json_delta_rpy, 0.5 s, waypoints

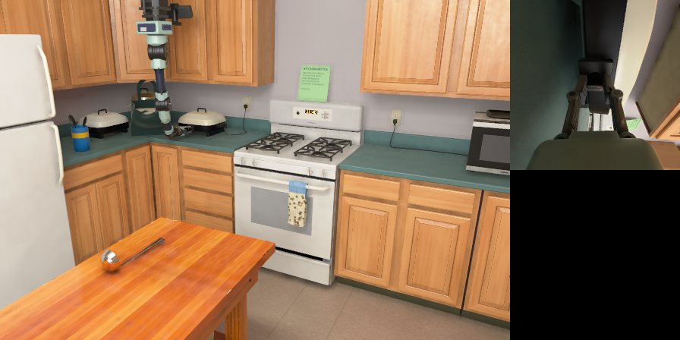R 426 102 974, 100 -1 -6, 6 4 100, 27. Base. Camera -2192 -1902 1661, 84 45 -30, 47 -88 0

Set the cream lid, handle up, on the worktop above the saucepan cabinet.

{"arm": {"position": {"x": -7.5, "y": 0.6, "z": 1.0}, "rotation": {"roll": 0.1, "pitch": 0.9, "yaw": -0.1}, "grip": 0.40}, "base": {"forward": 0.0, "left": 0.2, "turn_left": 0.0}}
